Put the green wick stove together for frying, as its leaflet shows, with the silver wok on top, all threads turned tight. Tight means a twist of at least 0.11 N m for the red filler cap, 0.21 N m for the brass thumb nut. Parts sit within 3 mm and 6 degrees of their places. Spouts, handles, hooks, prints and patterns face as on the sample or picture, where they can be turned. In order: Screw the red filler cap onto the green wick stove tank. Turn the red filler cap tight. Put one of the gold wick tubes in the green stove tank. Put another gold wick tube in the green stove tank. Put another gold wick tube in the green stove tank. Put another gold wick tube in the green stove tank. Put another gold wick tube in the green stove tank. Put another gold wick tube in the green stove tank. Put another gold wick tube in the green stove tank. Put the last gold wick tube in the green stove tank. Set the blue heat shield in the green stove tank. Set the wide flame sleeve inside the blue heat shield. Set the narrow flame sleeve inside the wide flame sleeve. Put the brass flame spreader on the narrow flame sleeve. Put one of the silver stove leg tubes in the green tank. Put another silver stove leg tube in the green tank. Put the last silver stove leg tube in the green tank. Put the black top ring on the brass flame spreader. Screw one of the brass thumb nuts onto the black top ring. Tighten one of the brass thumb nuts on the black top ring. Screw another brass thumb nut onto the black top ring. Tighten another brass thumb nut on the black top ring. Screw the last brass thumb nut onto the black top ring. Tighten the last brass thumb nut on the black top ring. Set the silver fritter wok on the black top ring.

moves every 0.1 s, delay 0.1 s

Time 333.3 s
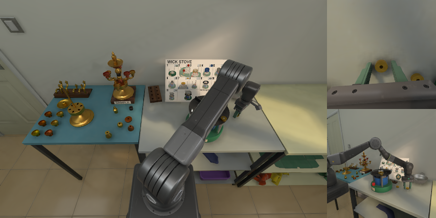C548 R627694412500600500422500437046e568580367 E500548

hold
hold
hold
R500499500500500500496
hold
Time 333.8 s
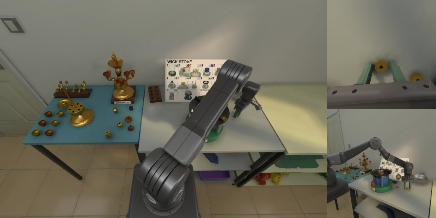C548 R627694412500600500422500437039e568580367 E500548

R499499499500500500496
hold
R499498499500500500496
hold
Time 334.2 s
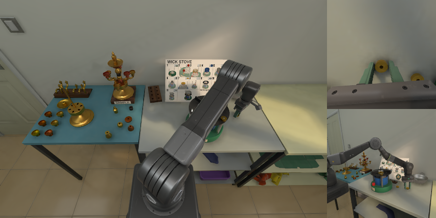C548 R627694412500600500422500437031e568580367 E500548

R499499499500500499496
hold
R499499499500500500496
hold
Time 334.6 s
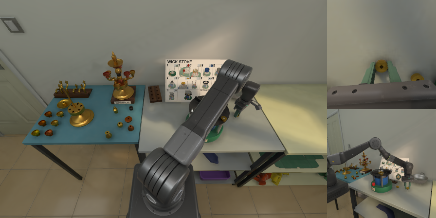C548 R627694412500600499422500437027e568580367 E500548

hold
R499495499
R498489499501499500496
R493476498501494500500
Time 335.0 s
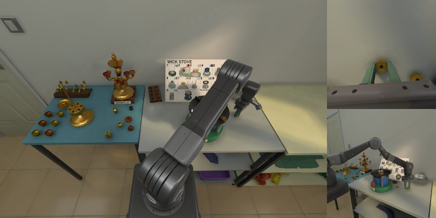C548 R627693412500600500423500437027e568580367 E500548

R486464495500489500500
R480460493500485500500
R477462492500483500500
R476465492499481500500
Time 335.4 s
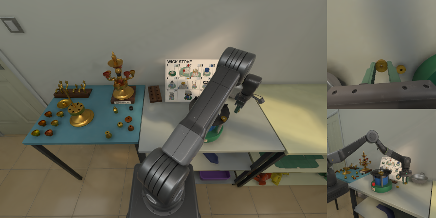C548 R621678410500600500435500424027e563566364 E500548

R476467492499481500500
R476468492500481500500
R476468491500481500500
R475468491500481501500
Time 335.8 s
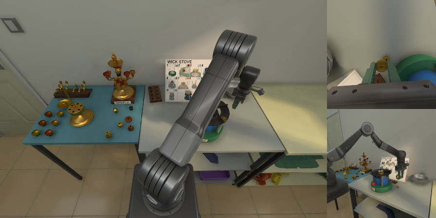C548 R611664407501600500460500408027e555551359 E500548

R475468492500481501500
R476468492500481500500
R476469491500481500500
R475469492500481500500
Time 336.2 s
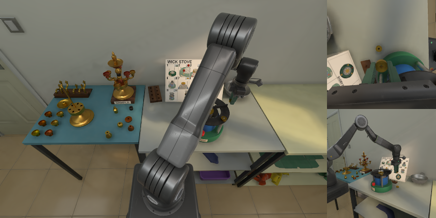C548 R601651404500600500488500401027e547538353 E500548

R475469492499481500500
R476472491499482500500
R476477492500482500500
R476481492500481500500
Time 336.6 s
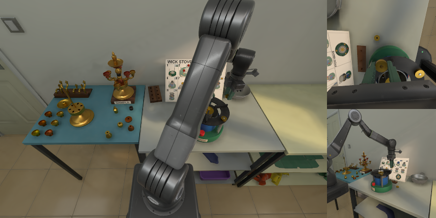C548 R590638400500600500517500401027e538528346 E500548

R476484492500481501500
R476488491500481501500
R476491491500481500500
R475493492500481500500
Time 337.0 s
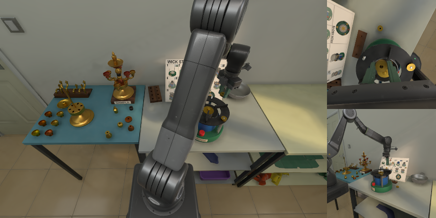C548 R580633397500600500545500411027e531521340 E500548

R475495492500482500500
R475497491500482500500
R476499491500481500500
R476500491500481500500
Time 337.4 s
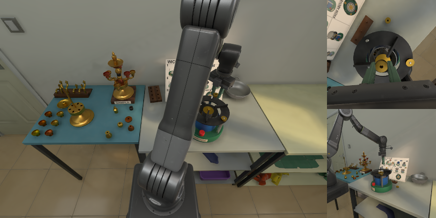C548 R570631394500600500568500427027e524517336 E500548

R476501492500481500500
R475501492500481500500
R476501492500481500500
R476502491500481500500
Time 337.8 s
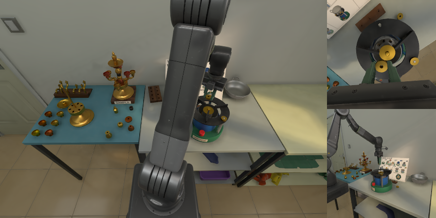C548 R559632391500600500586500450027e519514332 E500548

R476502491500481501500
R475502491500481501500
R476503492500481500500
R477506492500482500500
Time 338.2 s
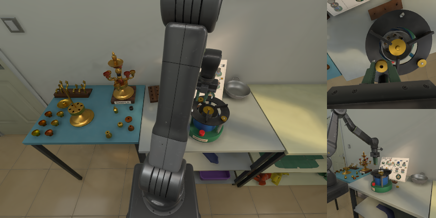C548 R549633387500600500597500477027e515512329 E500548

R478509492500483500500
R486511495500489500500
R494511497500496500500
R499508499
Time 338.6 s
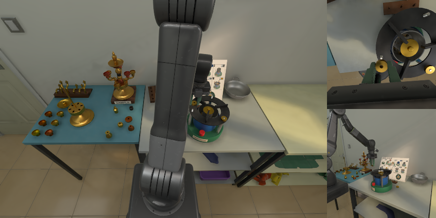C548 R542637385500600500600500497027e511511329 E500548

hold
hold
hold
R499508499500499500500
R499517499
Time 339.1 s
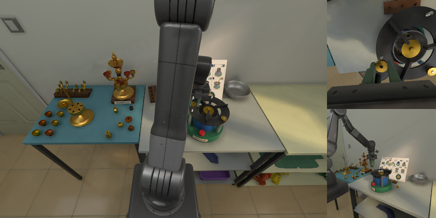C548 R541639385500600500600500497027e512512330 E500548

R500516499
R500510499
R499507498
R499507498
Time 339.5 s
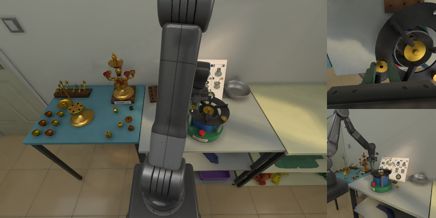C548 R541646385500600500600500498027e513514335 E500548

R500508499
R499509499500504500500
R499505499500522500500
R499501499500541500500
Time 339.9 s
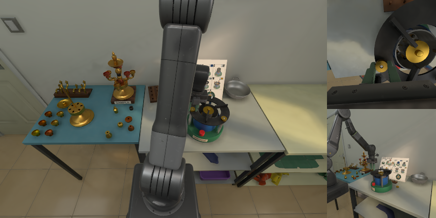C548 R541649385500600500600500491027e513516338 E500548

R499501499500550500500
R499501499500552500500
R499501499500553500500
R499501498500553500500
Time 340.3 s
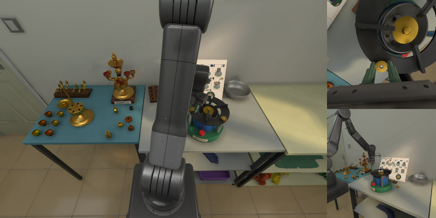C548 R541649385500600500568500427027e513516338 E500548

R499501498500553500500
R499501498500553500500
R499501498500552500500
R499501498500552500500
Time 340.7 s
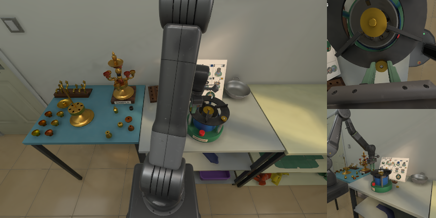C548 R541649385500600500496500400027e513516338 E500548

R499501498500553500500
R499501498500553500500
R499501498500552500500
R499501498500552500500
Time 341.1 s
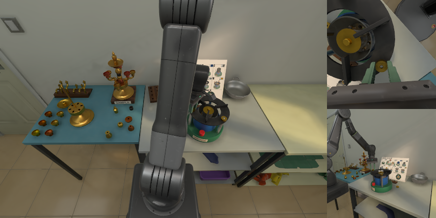C548 R541649385500600500426500432027e513516338 E500548

R499501498500553500500
R499501498500549500500
R499501498500531500500
hold
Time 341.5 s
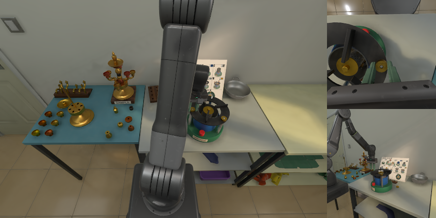C548 R541649385500600500400500498027e513516338 E500548

hold
R499501498500501500500
hold
hold
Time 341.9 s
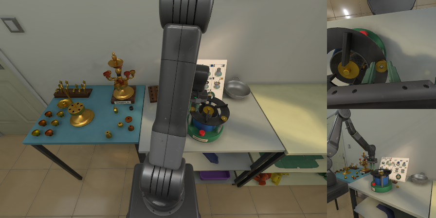C548 R541649385500600500400500503027e513516338 E500548

R499501498500500500511
hold
hold
hold
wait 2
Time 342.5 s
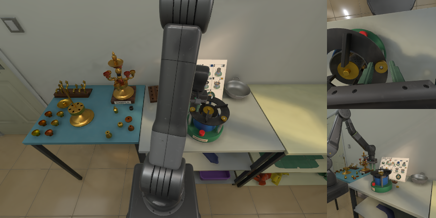C548 R541650385500600500400500503038e513516338 E500548

R500499499500496500500
R500499499500478500500
R500499499500459500500
R499499499500450500500
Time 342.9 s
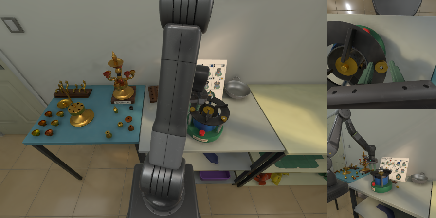C548 R541650385500600500402500480038e513516338 E500548

R499499499500448500500
R500500499500448500500
R500500499500448500500
R500499499500448500500
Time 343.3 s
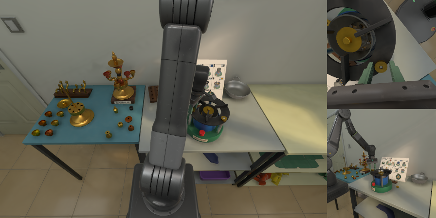C548 R541650385500600500445500417038e513516338 E500548

R499499499500448500500
R499500499500449500500
R500500499500449500500
R500499499500448500500
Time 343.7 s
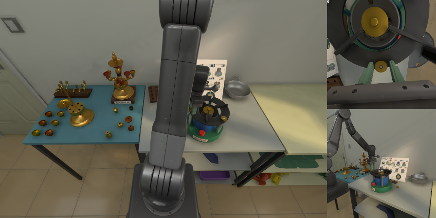C548 R541650385500600500519500402038e513516338 E500548

R500499499500448500500
R499499499500448500500
R499500500500448500500
R499500499500448500500
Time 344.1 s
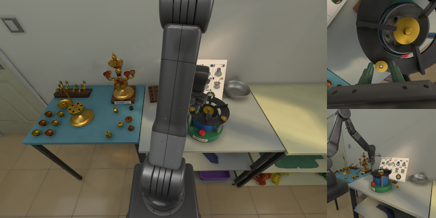C548 R541649385500600500583500445038e513516338 E500548

R500500499500448500500
R500499499500448500500
R500499499500449500500
R500499499500449500500
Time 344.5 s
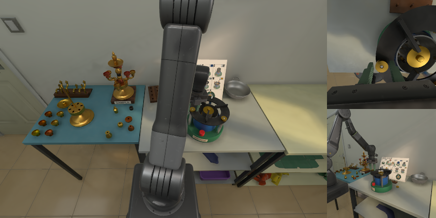C548 R541650385500600500598500520038e513516338 E500548

R500499499500448500500
R499500499500448500500
R499500499500448500500
R500499499500448500500
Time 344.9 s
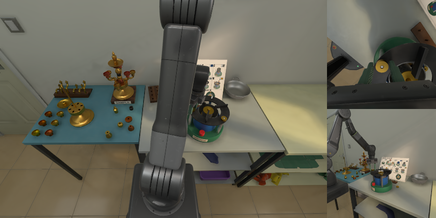C548 R541650385500600500556500583038e514516338 E500548

R500499499500448500500
R499499499501448500500
R499500500501448500500
R500500499500449500500
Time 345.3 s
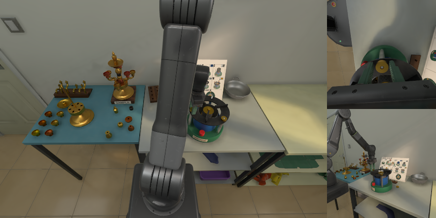C548 R541650385500600500480500598038e513516338 E500548

R500499499500452500500
R500499499500470500500
R499499499500489500500
hold
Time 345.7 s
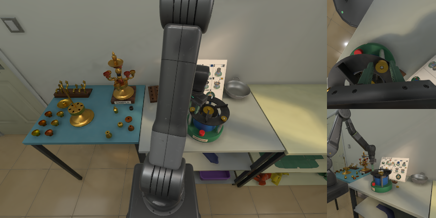C548 R541650385500600499431500573038e514516338 E500548

R500499499501500500496
R500500499
R500500499500501500500
R499500499500501500496
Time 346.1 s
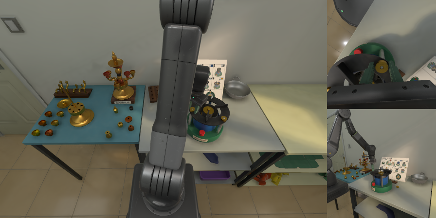C548 R541650385500600500431500572034e514516338 E500548

hold
R500499499500500500496
hold
R500499499500500499496
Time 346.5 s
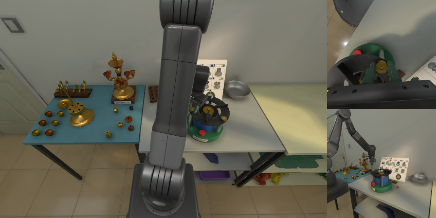C548 R541650385499600500431500573027e514516338 E500548

hold
R500499499500500500500
R500499499500503500500
R500499499500521500500
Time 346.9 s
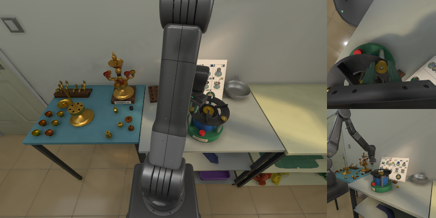C548 R541650385500600500432500573027e513516338 E500548

R500499499500541500500
R500499499500551500500
R500499499500552500500
R501499499500552500500
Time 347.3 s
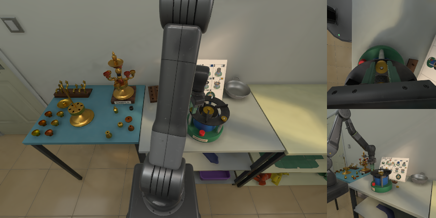C548 R541650385500600500486500599027e514516338 E500548

R501499498500552500500
R501499498500552500500
R500499498500552500500
R500499497500552500500
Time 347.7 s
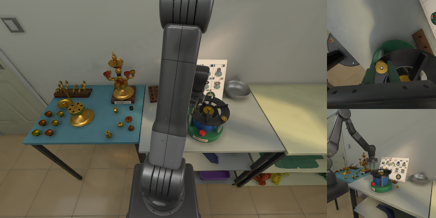C548 R541650385500600500560500580027e514516338 E500548

R500499497500552500500
R500499497500552500500
R500499497500552500500
R500499497499552500500
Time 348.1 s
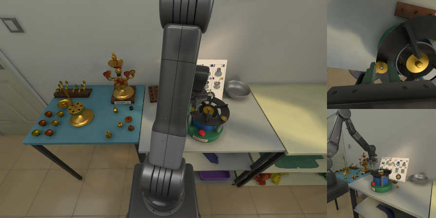C548 R541650385500600501599500515027e513516338 E500548

R499499497499552500500
R499499497500552500500
R499498497500552500500
R498498497500552500500
